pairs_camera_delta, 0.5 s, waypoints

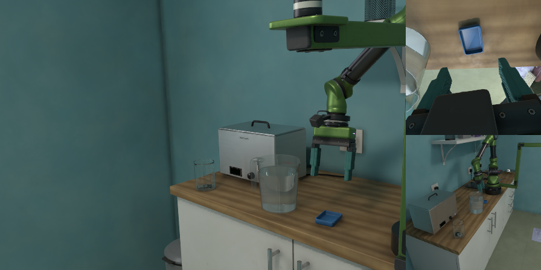R 331 100 985, -8 100 2, 78 8 -62, 76. Camera 427, -5 -98 -19

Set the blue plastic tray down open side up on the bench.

done
